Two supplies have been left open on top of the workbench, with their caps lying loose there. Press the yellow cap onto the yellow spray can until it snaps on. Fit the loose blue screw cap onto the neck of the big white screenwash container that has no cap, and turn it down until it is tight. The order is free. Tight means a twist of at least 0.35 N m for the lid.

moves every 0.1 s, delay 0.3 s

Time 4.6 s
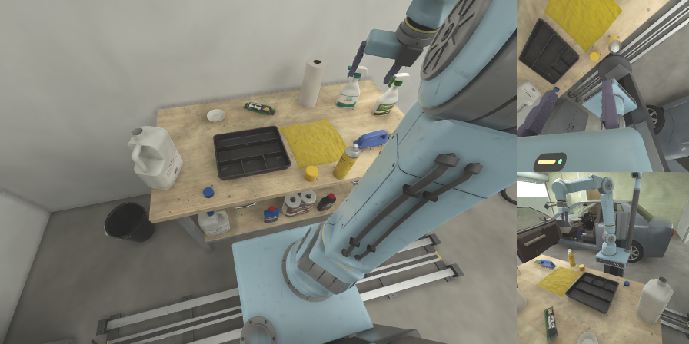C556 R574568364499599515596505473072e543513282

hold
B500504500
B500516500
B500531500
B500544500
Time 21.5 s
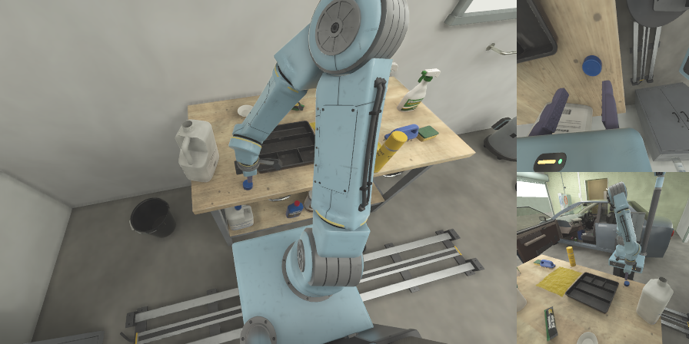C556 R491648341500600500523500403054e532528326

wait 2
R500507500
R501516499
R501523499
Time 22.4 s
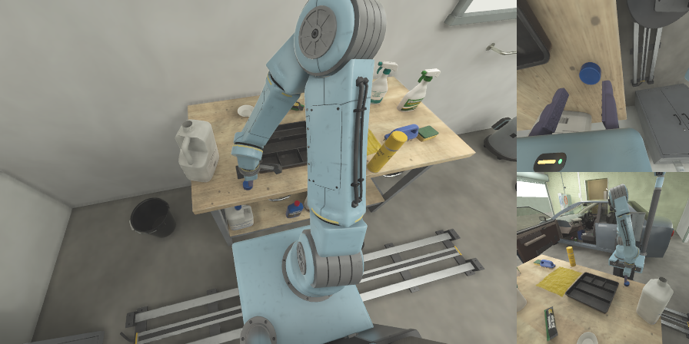C556 R492656340500600500523500403054e528531330

R500509500500500500487
R500504503
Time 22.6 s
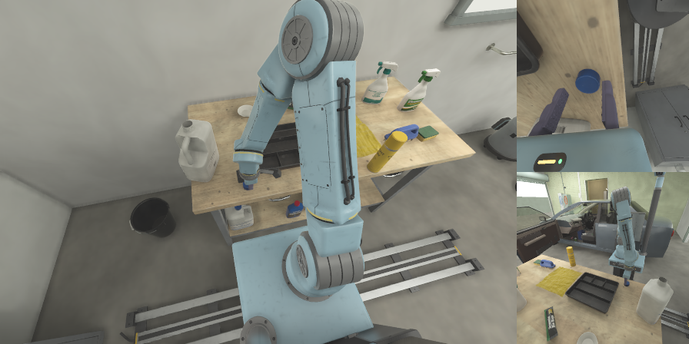C556 R492661340500600500523500403054e522534333

R499501505
R499500504
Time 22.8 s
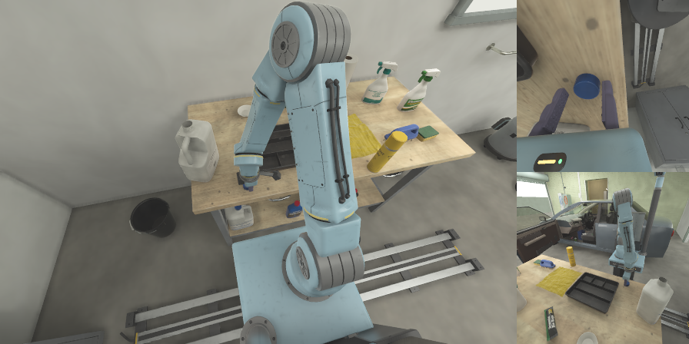C556 R492664340500600500523500403051e518536335

hold
hold
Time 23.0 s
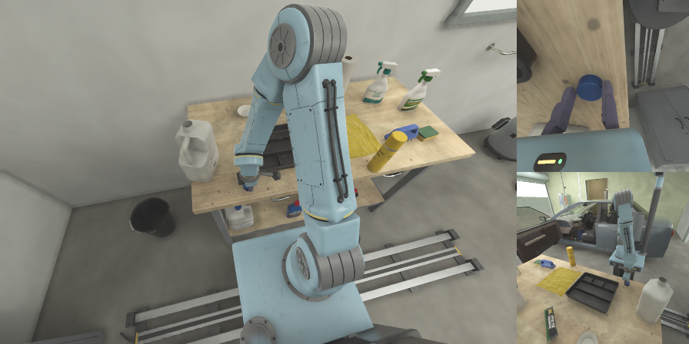C556 R491665341500600500523500403041e518537335

R500500500500500500460
hold
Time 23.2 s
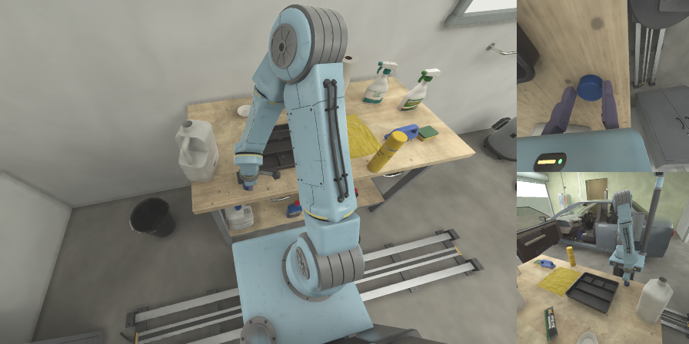C556 R491665342500600500523500403041e519537336

hold
hold
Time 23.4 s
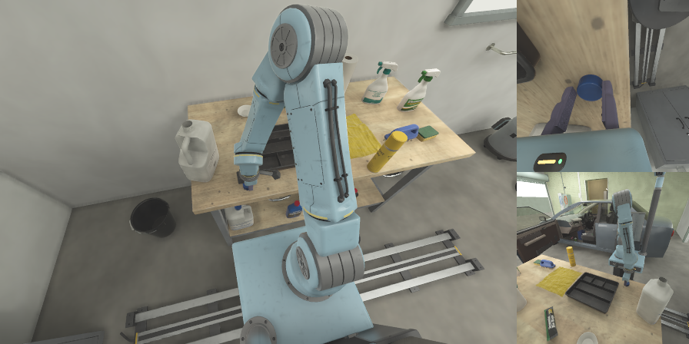C556 R491665342500600500523500403040e519537336

hold
hold
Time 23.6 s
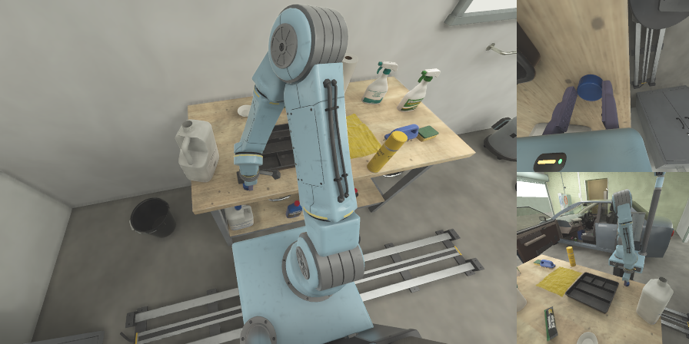C556 R491665342500600500523500403039e519537336

hold
hold
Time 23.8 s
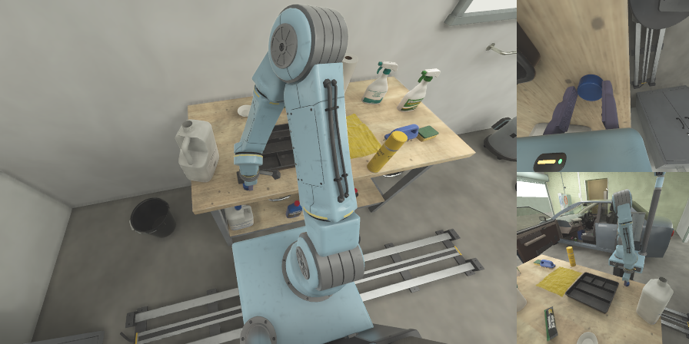C556 R491665342500600500523500403039e519537336

R500492500500498500500
R499483500500496500500
R499474500500493500500
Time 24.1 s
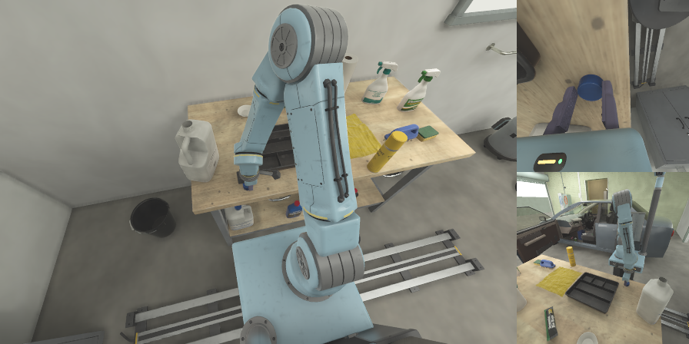C556 R491665342500600500523500403038e519537336

R497466501500491500500
R494456503500489500500
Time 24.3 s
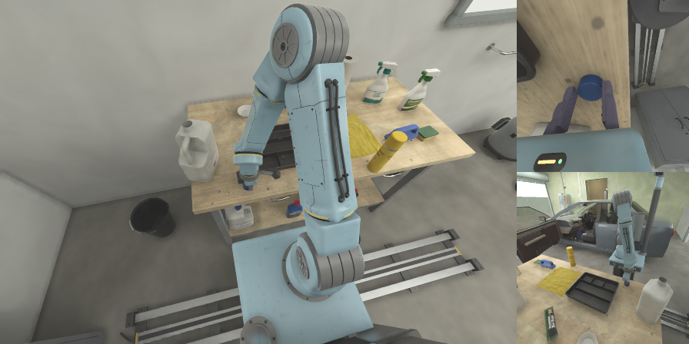C556 R491663342500600500524500403038e520536335

R491448505499487500500
R487445507499486500500e526484474
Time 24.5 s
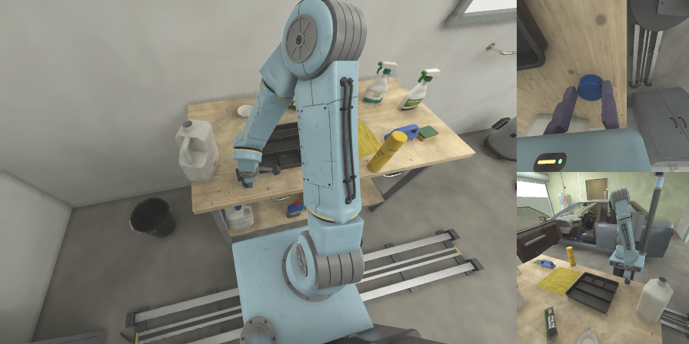C556 R491658342500600500529500404038e526533333

R483446508500486500500e518487477
R479449510500486500500
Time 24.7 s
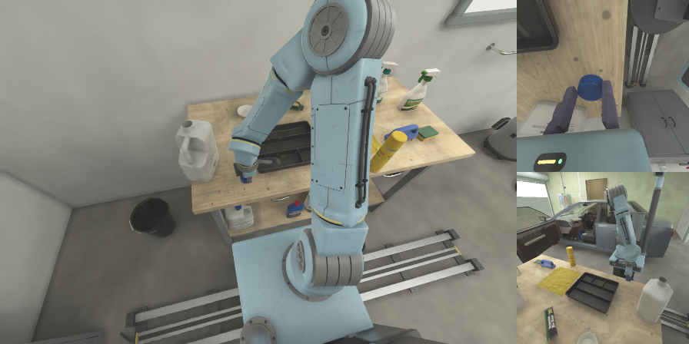C556 R489645343500600501539501408038e535527324

R475451512499486500500
R470454515499486500500
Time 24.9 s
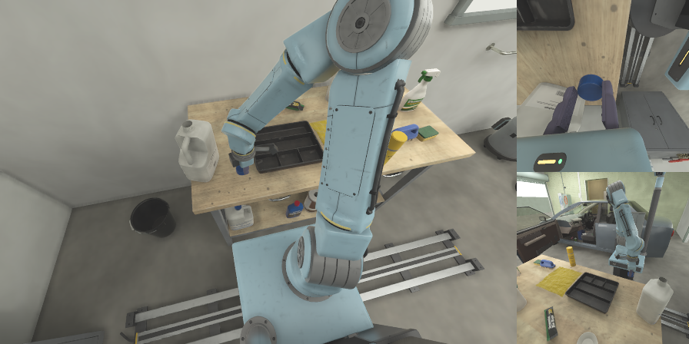C556 R487636344500600500547500412038e538525321

R465457517500486500500
R461464520500486500500
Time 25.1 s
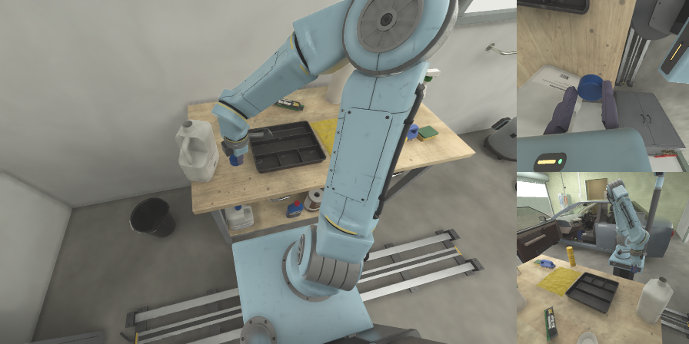C556 R483624346500600501556501417038e540523317

R458470522500486500500
R459480521500487500500
